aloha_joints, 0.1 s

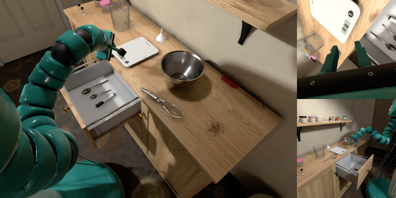R joints -40 9 -31 31 -57 -32 -118, 511 264 347, 45 45 -77, -60 -49 -64, 36. Torso joints 647. Camera 240 -365 882, 36 47 -80, 80 -60 1
[-0.696, 0.160, -0.545, 0.533, -1.000, -0.553, -2.052, 0.32, 0.647]

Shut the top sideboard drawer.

[-0.861, 0.149, -0.512, 0.555, -0.987, -0.556, -2.051, 0.60, 0.647]
